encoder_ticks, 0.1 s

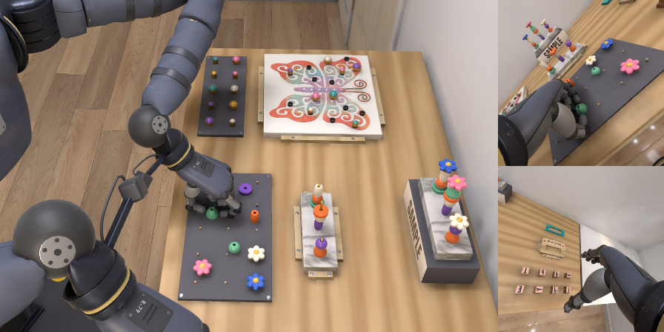R joints 95 45 -76 103 -113 86 -124, 588 -186 243, 0 0 -100, 100 0 0, 96, tips 15 -12 123, 21 106 124, 4 106 125, -13 107 122, -28 104 102. L joints 88 51 -119 134 28 -79 109, 431 190 -3, 3 0 -100, -98 -19 -3, 15, tips 17 -25 106, 18 -68 108, 6 -43 74, -10 -40 66, -21 -39 59. Torso joints 626. Camera 782 -426 890, -28 62 -73, 91 41 0
3132,2561,1188,3217,759,3031,633,96,15,-12,123,21,106,124,4,106,125,-13,107,122,-28,104,102,3054,2632,697,3578,2372,1144,3292,15,17,-25,106,18,-68,108,6,-43,74,-10,-40,66,-21,-39,59,626

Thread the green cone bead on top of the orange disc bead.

3132,2561,1188,3217,759,3031,633,96,15,-12,123,21,106,124,4,106,125,-13,107,122,-28,104,102,3052,2632,696,3577,2369,1145,3293,11,17,-28,106,18,-63,108,6,-43,73,-10,-40,66,-21,-39,59,626
